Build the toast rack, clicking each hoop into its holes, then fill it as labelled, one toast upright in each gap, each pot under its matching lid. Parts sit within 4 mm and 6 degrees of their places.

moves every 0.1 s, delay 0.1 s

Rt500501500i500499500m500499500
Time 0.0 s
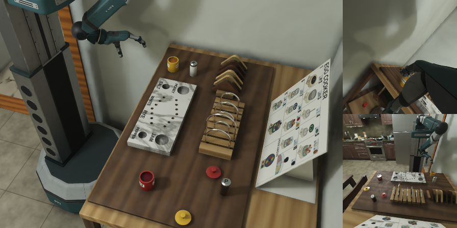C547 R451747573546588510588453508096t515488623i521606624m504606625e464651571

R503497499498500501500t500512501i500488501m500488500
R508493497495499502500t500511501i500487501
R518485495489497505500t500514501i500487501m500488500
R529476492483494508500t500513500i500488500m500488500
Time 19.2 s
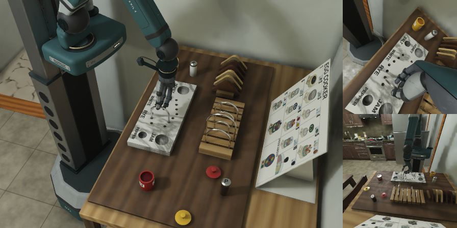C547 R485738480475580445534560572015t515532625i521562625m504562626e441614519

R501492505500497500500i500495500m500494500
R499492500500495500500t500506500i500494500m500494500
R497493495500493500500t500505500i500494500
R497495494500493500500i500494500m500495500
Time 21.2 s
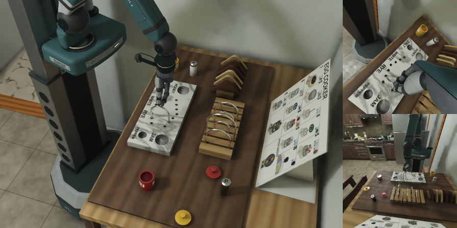C547 R484734479482580443525560576000t515543625i521553626m504551625e438612521

hold
hold
hold
hold
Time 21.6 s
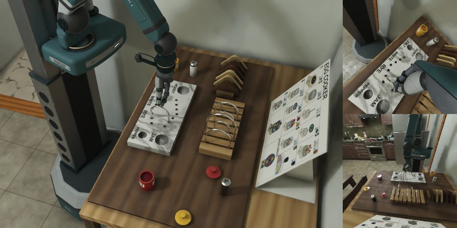C547 R484734479482580443525560576000t515543625i521553626m504551625e438612521

hold
hold
Rt500503498
hold
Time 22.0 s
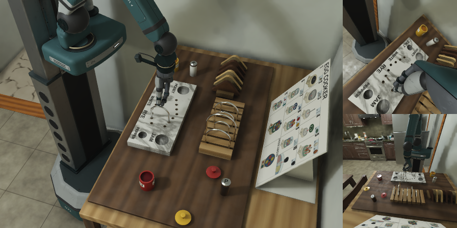C547 R484734479482580443525560576000t515543625i521553626m504551625e438612521

hold
R500501500t500504499
R499503499
R499505499
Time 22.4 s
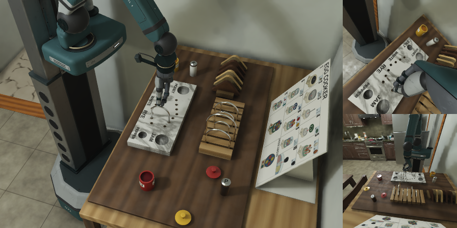C547 R484734479482580443525560576000t515543624i521553626m504551625e438612520

R500506500
R500508500
R500511500t501505498
R500513499t501505498
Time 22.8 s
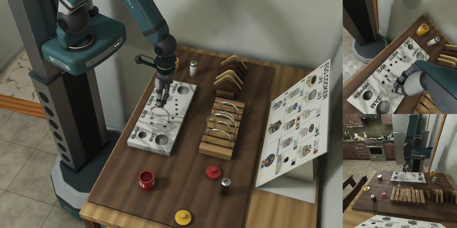C547 R484736480482580442525560576000t513540625i521546624m504549624e439613520

R500514498501500501500i501504502
R500514497i501506502
R499514496t502511497i501507502m500503502
R499513495t503514497i501507503
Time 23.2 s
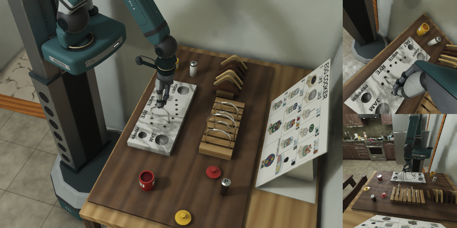C547 R484738480482580443525560576000t512535625i520541621m505544621e441614519

hold
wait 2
R499509495
R499505495t504516496i500507503
R500498495
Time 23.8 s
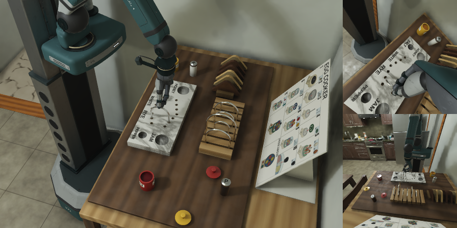C547 R484738480482580442525560576000t512536626i520541621m505544621e440614519

R503490495
R511480497t503507498i501506502m500505502
R520474501t502496499i501510501m500509501
R533476503t502489499i501515502m500511501
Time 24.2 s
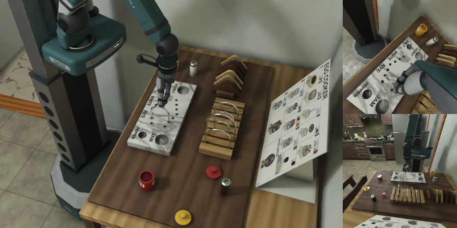C547 R487731479481580443524560576000t513541625i521550624m504551624e439612521

R543482502i500512501m500511501
R551491502
R555497503
R556500503
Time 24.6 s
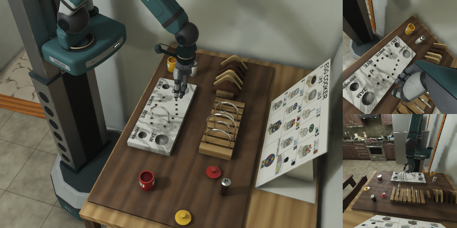C547 R506725480481580443524560576017t515531624i521563625m504563625e449618520

R556501503
R556502503
R554504503
R548508502
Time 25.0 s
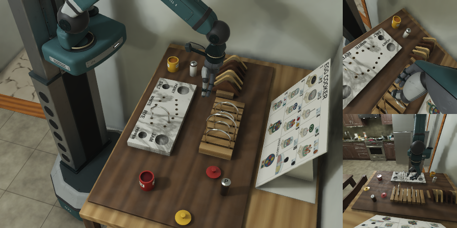C547 R530725482480580443524560576018t515530624i521563625m504563625e464631519

R540511502
R527510501
R515508501
R506504500
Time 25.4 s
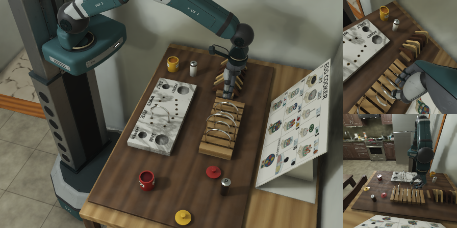C547 R545729483480580443524560576018t515530624i521563625m504563625e473642518

R502501500
hold
hold
hold
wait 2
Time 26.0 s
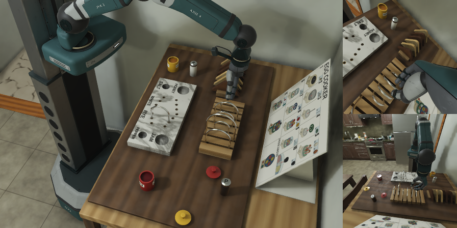C547 R546730483481580443524560576018t515530624i521563625m504563625e473643518

R500503499
R500506499
R500510498
R499512498500500499500
R499511498
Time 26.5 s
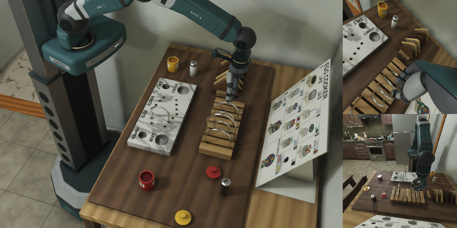C547 R546733482481580443524560576018t515530624i521563625m504563625e474644517

R499509497t500504500i500495500m500495500
R499507497
Ri500495500m500495500
R500501499t500503501i500494500m500494500
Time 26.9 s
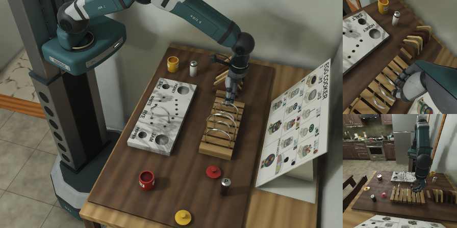C547 R546736481482580443525560576012t515533624i521560626m504560626e474645517

Rt500503501i500495500m500495500
Rt500504500i500494500m500494500
R500500500t500506500i500495500m500495500
Rt500503499i500498499m500499499
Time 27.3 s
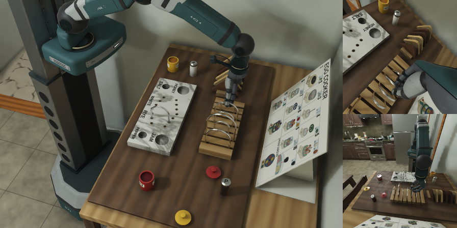C547 R546737481482580443525560576003t515536625i521554626m504554626e474645516

Rt500503499i500499499
R500498500i500499498
R500495500i500501499
R500491500
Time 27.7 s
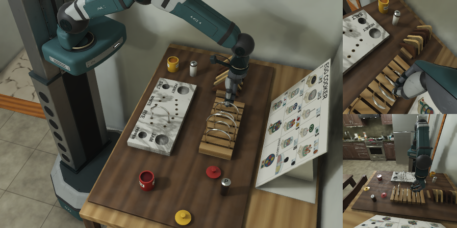C547 R546736481482580443525560576001t515537625i521552626m504554625e474645517

R500484500
R499478500i500499500m500499500
R499470500
R498464500
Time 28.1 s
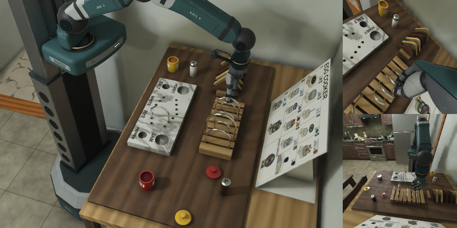C547 R546729481482580443525560576000t515538624i521553625m504554625e472641517

R495461501500501500500
R490461501500502500500m500499499
R480468502
R469477504500502501500
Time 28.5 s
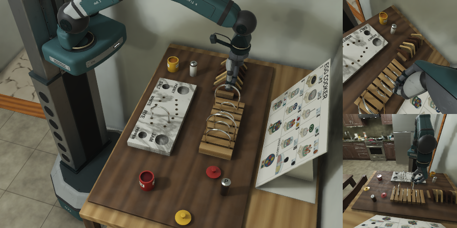C547 R544714481481580443526560575000t515538624i521553626m504554625e468636519

R459486505
R452493506500502500500
R448498506500502500500
R447502507500502501500
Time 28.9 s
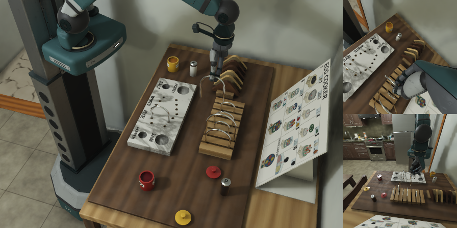C547 R525708484480580443528560575000t515538624i521553626m504553625e450618523

R449508506500502501500
R452515506500502501500
R456523506500502501500
R461528505500502501500
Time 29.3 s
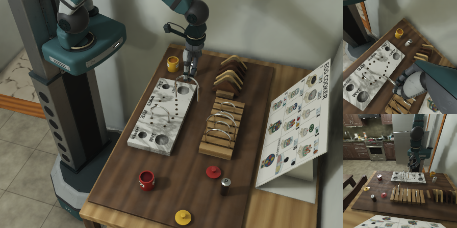C547 R503712486478580444530560574000t515538624i521553626m504553625e438611526

R467531504
R474530503500501500500
R482525502500501500500
R489519502
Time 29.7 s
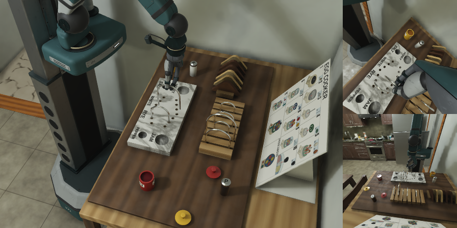C547 R490725488477580444531560573000t515538624i521553626m504553625e436610526

R495513501
R498508500
hold
R500501500
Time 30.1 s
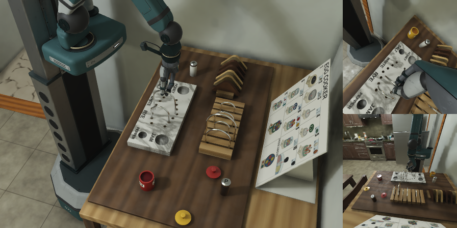C547 R488730488477580444531560573000t515538624i521553626m504553625e437611525

hold
hold
hold
hold
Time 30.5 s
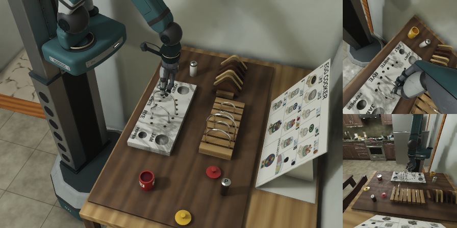C547 R488730488477580444531560573000t515538624i521553626m504553625e437611525

hold
hold
hold
hold
